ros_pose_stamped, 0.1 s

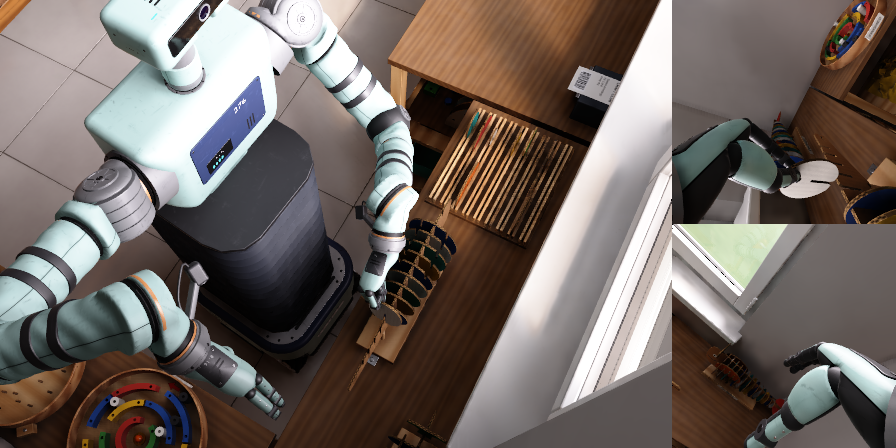R 430 -333 1279, 0 0 -100, 100 0 0, 81, tips 13 -10 103, 18 89 104, 3 90 105. L 458 -69 968, 35 -17 -92, -9 97 -22, 0, tips 12 -32 105, 14 -45 106, 5 -37 59. Base. Camera 649 -350 2091, -28 30 -91, 81 58 -7
right_pose: {position: {x: 0.4301, y: -0.3330, z: 1.2788}, orientation: {x: 0.707, y: 0.707, z: 0.000, w: 0.001}}
right_gripper: {position: 0.0806}
right_thumb: {thumb_x: 0.0126, thumb_y: -0.0103, thumb_z: 0.1033}
right_index: {index_x: 0.0178, index_y: 0.0890, index_z: 0.1043}
right_middle: {middle_x: 0.0034, middle_y: 0.0896, middle_z: 0.1053}
left_pose: {position: {x: 0.4583, y: -0.0689, z: 0.9681}, orientation: {x: -0.061, y: 0.978, z: -0.100, w: 0.172}}
left_gripper: {position: 0.0000}
left_thumb: {thumb_x: 0.0125, thumb_y: -0.0317, thumb_z: 0.1046}
left_index: {index_x: 0.0137, index_y: -0.0448, index_z: 0.1055}
left_middle: {middle_x: 0.0051, middle_y: -0.0369, middle_z: 0.0587}
base: {forward: 0.0000, left: 0.0000, turn_left: 0.000}

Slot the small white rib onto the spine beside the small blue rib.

right_pose: {position: {x: 0.4301, y: -0.3329, z: 1.2788}, orientation: {x: 0.707, y: 0.707, z: -0.001, w: 0.001}}
left_pose: {position: {x: 0.4574, y: -0.0696, z: 0.9614}, orientation: {x: -0.076, y: 0.981, z: -0.053, w: 0.172}}
left_thumb: {thumb_x: 0.0127, thumb_y: -0.0355, thumb_z: 0.1038}
left_index: {index_x: 0.0142, index_y: -0.0406, index_z: 0.1041}
left_middle: {middle_x: 0.0051, middle_y: -0.0369, middle_z: 0.0586}
base: {forward: 0.0001, left: -0.0001, turn_left: 0.000}
